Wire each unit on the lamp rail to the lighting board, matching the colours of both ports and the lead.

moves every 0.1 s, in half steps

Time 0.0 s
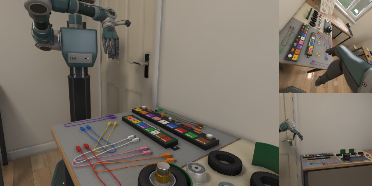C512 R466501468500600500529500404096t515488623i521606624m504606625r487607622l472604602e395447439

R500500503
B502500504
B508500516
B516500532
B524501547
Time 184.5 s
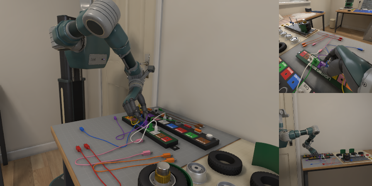C512 R501557415545580460437496422006t515531625i515562626m506544574r490540567l479539559e466470404

R475462520507502507500r500500498
R480460514514502517500r500500499
R483460504519504523500
R484462492523506526500
R482468478524506527500
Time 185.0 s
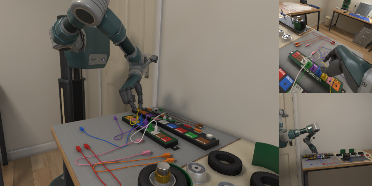C512 R495548416527592473435497424006t515531625i515562626m506544574r490540566l479539559e458461399

R477474464524504527500e447476469
R472482456524504527500
R464490449524504527500
R461496444526504526500
R460498443524504524500
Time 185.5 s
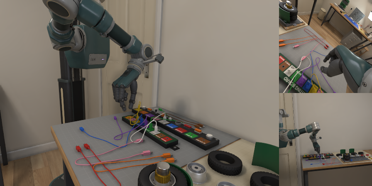C512 R486545403503600495432498427006t515531625i515562626m506544574r490540566l479539559e442458390

R459500441523504526500
R460500443524504527500
R460500443526504526500
R460500443526504526500
R459502441524504524500
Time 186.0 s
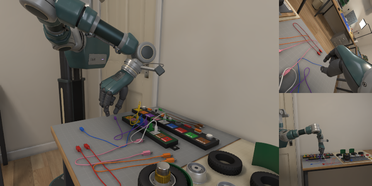C512 R474545388479596520429499429006t515531625i515562626m506544574r490540566l479539559e430462384

R460510443524504524500e488514494
R459520446526504526500
R465534451526504526500
R469550456524504524500
R477558467526504523500
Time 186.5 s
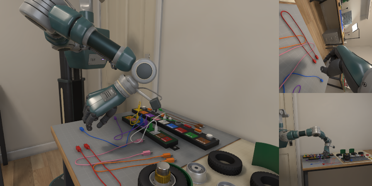C512 R464553375460581543426499432006t515531625i515562626m506544574r490540566l479539559e431469383

R484556477525504522500
R492542486520502518500
R497524495515502514500
R498510501507500507500
hold
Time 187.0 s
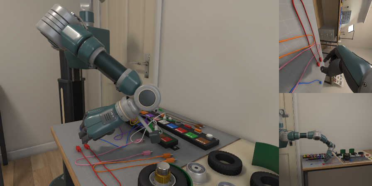C512 R462561372451568555425500434006t515531625i515562626m506544574r490540566l479539559e440480385

hold
R492504510
R489512515499500498500
R487516516
R490518514
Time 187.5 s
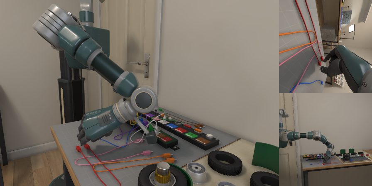C512 R460564375452568555425500434006t515531625i515562626m506544574r490540566l479539559e438481384

R494518509
R496518505
R500514503
R500508503
hold
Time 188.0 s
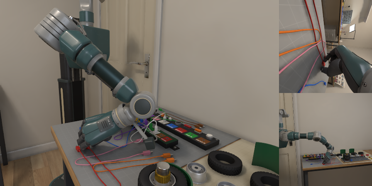C512 R460568375452568555425500434006t515531625i515562626m506544574r490540566l479539559e439483385

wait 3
R500500503t500506500i500495500
hold
Rt500506500i501494500
Rt500505500i501492500
Rt500502499i501495499
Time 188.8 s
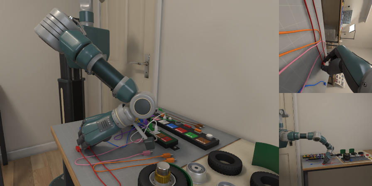C512 R460568375451568555425500434000t515537625i515559627m506544574r490540566l479539559e439483385

Rt501506498i502491497m500500499r500500498l500500499
Rt501509496i502489495m500500497r500500497l500500497
Rr500500497
Rt501510497i502489496m500500497r500500497l501500497
Ri502489497m500500497r500500497
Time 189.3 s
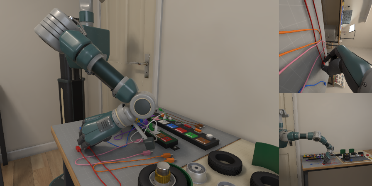C512 R460568375451568555425500434000t515538624i516558626m506544571r490540563l479539556e439483385

Rm500500497r500500497l501501498
Rm500500497r500500497l500500498
hold
R498488504t502515495i503484494m500500497r500501498l500501498
R498466504t502519493i503479492m500500497
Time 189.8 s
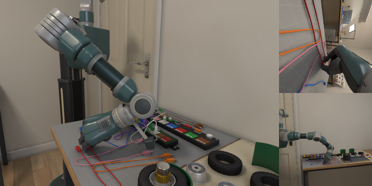C512 R460567375451568555425500434000t515538624i516558626m506544567r490540559l479540553e439483385

R502446503494498495500t502517494i503482493m500500497r500501498
R509432506488498489500t501511496i502488496m500500497l500501499
R517428507481498484500t501510497i502490497m500501498r499501498e472444495
R529432509477496477500e477442499
R540442511473494475500r499501499
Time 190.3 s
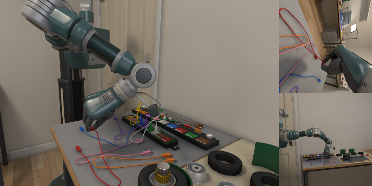C512 R464551376459580544427500432000t515537624i516558626m506545563r490542556l478542551e431469383

R551456513473496475500r500502499
R558472513473496475500
R562486512474496474500
R562494515473494472500
R561496513473494472500
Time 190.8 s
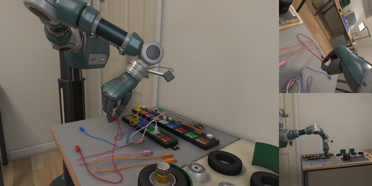C512 R480545378479596520430500428000t515538625i516558626m506545563r490543556l478542551e433463385

R561496513473496472500
R561498513474496474500
R559498515474496474500
R559500515475494471500
R561500513475494471500e522514507
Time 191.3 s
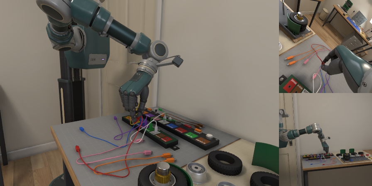C512 R498545380504600495434499425000t515538625i516558626m506545563r490543556l478542551e440461388

R561500513475496471500e523522506
R558502513475496471500e529518509
R558504513475494471500t502510497e532510514
R555510513477494470500e533510516
R548518513477496470500e531522513
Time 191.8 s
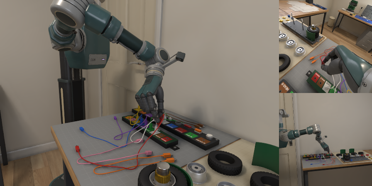C512 R515546382531592474437499422000t515538625i516558626m506545563r490543556l478542551e448465391

R537522511477496470500e518542502
R526524509477494470500e512544499
R513520505479496473500t502511497i501488496e507532500
R506514505482496478500t502510497i501489496
R501506504490498485500
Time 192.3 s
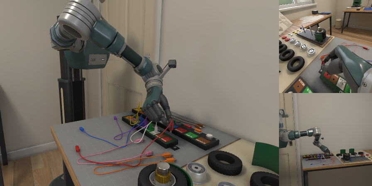C512 R522551383553574459440499420000t516537625i516557626m506545563r490543556l478542551e452473392

hold
hold
hold
hold
hold
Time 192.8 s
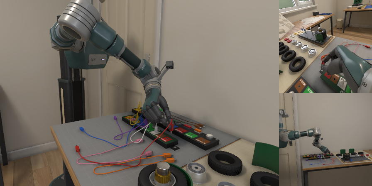C512 R522552383555572459440500420000t516537625i516557626m506545563r490543556l478542551e452474392

hold
hold
hold
R496508515495500503500
R492516527493500507500
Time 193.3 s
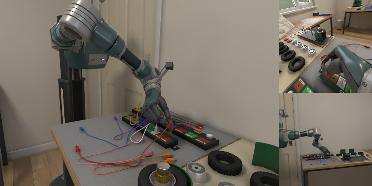C512 R522553384554573457440497420000t516537625i516557626m506545563r490543556l478542551e453474392

R493522532491498509500
R495524528493500507500
R497522517496500505500
R499518506
R498514501
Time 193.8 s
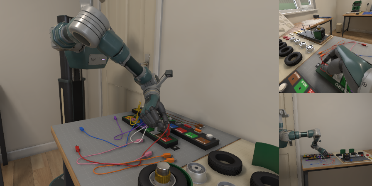C512 R521558388551573455441491420000t516537625i516557626m506545563r490543556l478542551e458478396

R500510503t500510497
R500506503
R500506503
R500506503t500512496i502487496
R500508503t500514495i502486495
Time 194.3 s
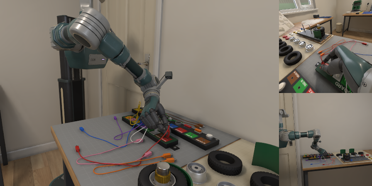C512 R521560389551573454441491420000t516537625i516557626m506545563r490543556l478542551e458480396

Rt500516494i503484494
Rt500517494i503482493
Rt501519493i504480492
Rt501520492i504479491
hold
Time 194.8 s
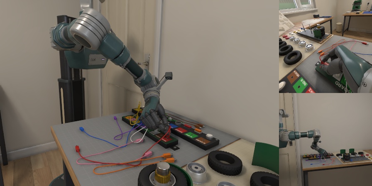C512 R521560389551573455441491420000t516538624i519557626m506545563r490543556l478542551e458480396

hold
hold
hold
R500508503t502523490i504476489
R498512504t503530486i506469484
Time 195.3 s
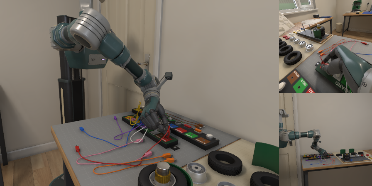C512 R521560389551573454441491420000t516539624i517557626m506545563r490543556l478542551e459480396

R498514504t503531485i506468483
R500518503
R500520503
R500520503
R498520504
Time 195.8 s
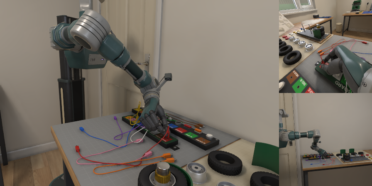C512 R521561389551572454441491420000t517539624i516557626m506545563r490543556l478542551e459481397

R499518506
R500510503
R501504502
R501504502
R500504503
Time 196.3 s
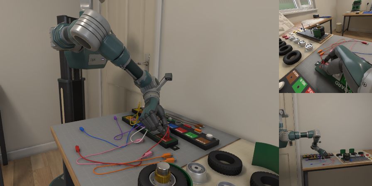C512 R521561389551573454441491420000t517539624i516557626m506545563r490543556l478542551e459481396

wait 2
R501508504t502532484i507466482
R502512506
R502516506
R503520505
R503520505
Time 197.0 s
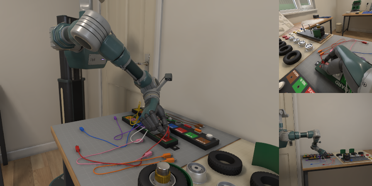C512 R521562389551572454441491420000t518540624i516558626m506545563r490543556l478542551e459481397

R505520507
R500520507
R499520508
R497518507
R497514507
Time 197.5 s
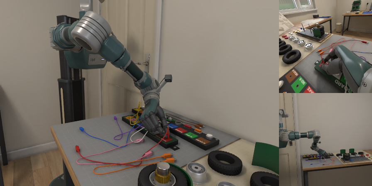C512 R521563389551573454441491420000t518540624i516558626m506545563r490544555l478542551e459482397

R499512506
R500510503
R500502503
R501496502
R501496502
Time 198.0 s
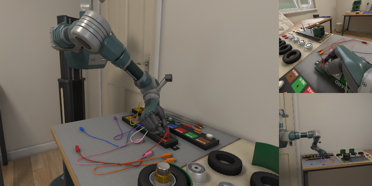C512 R521562389551573454441491420000t517540624i516558626m506545563r490543556l478542551e459481397

R501496504
hold
Rt502529486i507467483
Rt502530485i507466482l500500499
Rt501522490i505474488m500500502r500499502l500499501
Rt499505497i502491495m500499503r500498505l501497503
Rt498493500i500503499m500499509r500496507l501498507
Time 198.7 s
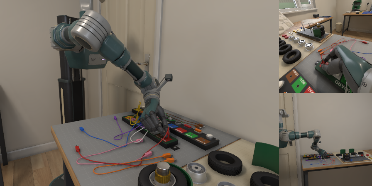C512 R521562389551573455441491420000t517539624i516558626m506545565r490542558l478540552e459481397

Rt498492500i500504499m500499505r500498507l500499504
Rt498492501i499504500l500500503
Rt499496501m500500502r500501503l500500502
R500500500t500499500i500501500r500500502
R497498500i500499500m500500502r500500501l500500502
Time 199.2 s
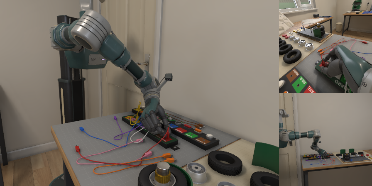C512 R521562389551573455441491420008t515530624i515563625m506544572r490540566l478539558e459481397

R490486507i500499500m500500502
R482472515
R475464520501504502500m500500502
R473462521505510504500
R479460519509518509500
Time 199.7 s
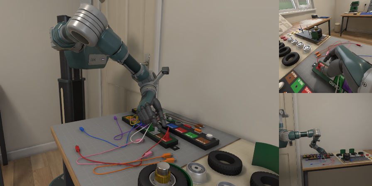C512 R516555393548575454439492421007t515531624i515562625m506544574r490540566l478539560e456477395

R486460515512526514500
R494462509516530516500
R497466502518530515500
R494474499518530515500e509484509
R493480497518530512500e515478514
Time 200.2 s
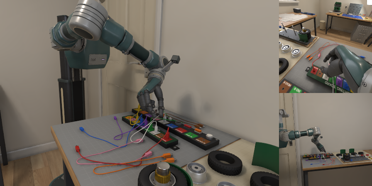C512 R513547394526586456421493439007t515531624i515562625m506544575r490540566l478539560e458472396

R493488497518530512500e510484510
R490494497520530511500e506498505
R489498495521530509500e507494507
R489498495520530508500e506496505
R489496495522530507500e499506498
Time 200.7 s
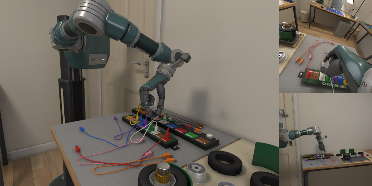C512 R510545393507595469408494462007t515531624i515562625m506544575r490540566l478539560e460469398

R488498494522530507500
R487498492522530504500e497510495
R488498494522528504500e497498500
R488498494523528501500e498502497
R488498494523530501500
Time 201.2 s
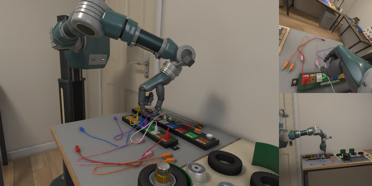C512 R507545391497599489401495488007t515531624i515562625m506544575r490540566l478539560e458470397

R485500493523530498500
R484500494523528498500
R484500494523528498500
R484498494524530496500
R484500494523530494500
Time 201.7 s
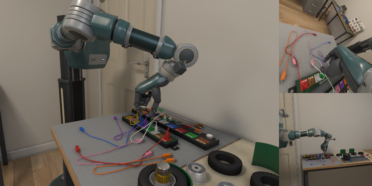C512 R503545390499599512401497515007t515531624i515562625m506544575r490540566l478539560e453475393

R484500494523528494500
R484500494521528492500
R482500495523530491500
R482500495522530489500
R482500495521528488500
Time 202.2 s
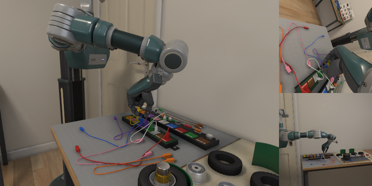C512 R500545389512594531409498541007t515531624i515562625m506544575r490540566l478539560e443479387

R482500498521528488500
R480502497521528488500
R480500497520528486500
R480504499518530485500
R482510498519530482500
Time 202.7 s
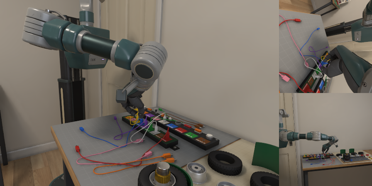C512 R496546388533585542423499563007t515531624i515562625m506544575r490540566l478539560e428483381

R482520498519528482500
R483536500516528481500
R484552502515528480500
R484558502513530481500
R487556502513528481500
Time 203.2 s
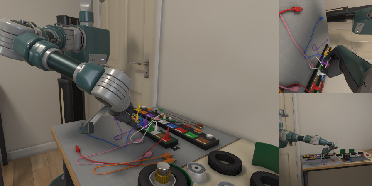C512 R492556387558570541443500582007t515531624i515562625m506544575r490540566l478539560e412491379

R492542503510522483500
R495528503505516487500
R498512504503510493500
hold
hold
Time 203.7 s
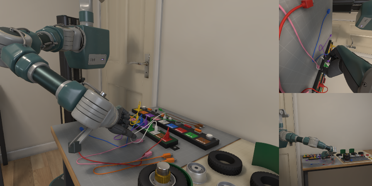C512 R492563387570562536454500589007t515531624i515562625m506544575r490540566l478539560e406495379

hold
R517502517500494497500
R531506530500490497500
R524512524500492500500
R509514509
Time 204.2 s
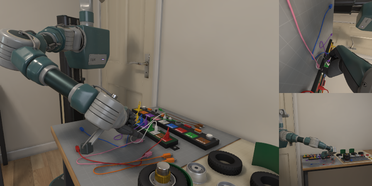C512 R496565391568561540449500586007t515531624i515562625m506544575r490540566l478539560e411497380

R498512504
R496508505
R495504513
R491500519
R489498522t500501500
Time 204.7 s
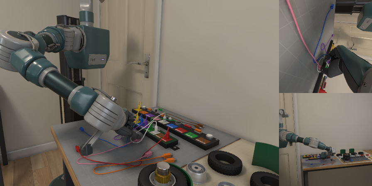C512 R495566393568561540450500586008t515530624i515562625m506544575r490540566l478539560e410498380

R491498521
R493494515t501502500
R495488503
R487480478
R477476460t500499500
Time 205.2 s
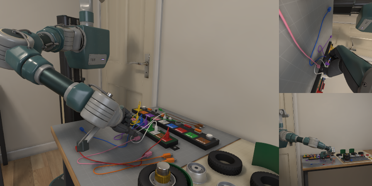C512 R492563392568561540450500586006t515532624i515562625m506544575r490540566l478539560e407496380

R483484468t500499500
R493494490
hold
hold
R500498503
R500498503500498500500
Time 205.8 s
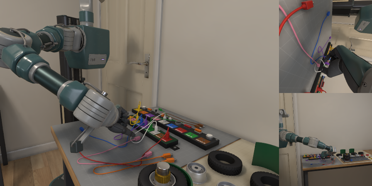C512 R490562389568561540449500586007t515531624i515562625m506544575r490540566l478539560e406496379

R503498500500494500500
R506498501500488500500
R506498501500484500500
R506500501500484500500
R511506505500486500500
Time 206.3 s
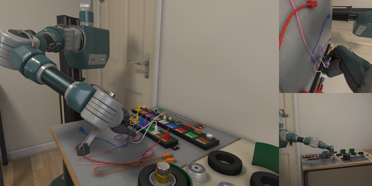C512 R492562389564561547441499580007t515531624i515562625m506544575r490540566l478539560e412497380

R515510511500486500500e543506506
R515514514
R514516512
R507518510
R503514505
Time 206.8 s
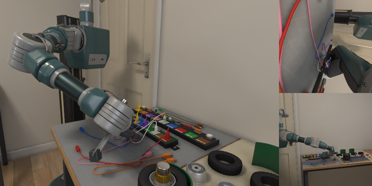C512 R495566391561561552436499577007t515531624i515562625m506544575r490540566l478539560e419499381

R501510504
R500506503
R500504503
hold
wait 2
Rt500504500i500495500
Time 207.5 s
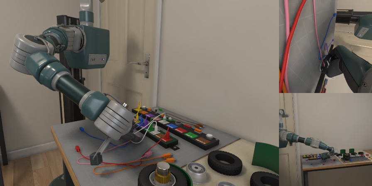C512 R495568391561561551436499577007t515531624i515562625m506544575r490540566l478539560e420500381

hold
Rt500504500i501495500
Rt500504500i501494500
Rt500504500i501494500
Rt500501500i500496499
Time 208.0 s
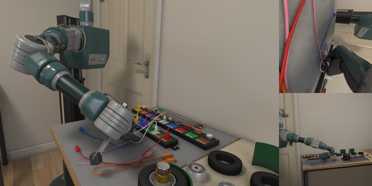C512 R495568391561561552436499577000t515536625i516558627m506544575r490540566l478539560e420500381

Rt500505498i501492497m500500498r500500498l501500499
Rt501508497i502490496m500500497r500500497l501500497
Rm500500497r500500497
Rt501510498i502490497m500500497r500500497l501500497
Rm500500497r500500497
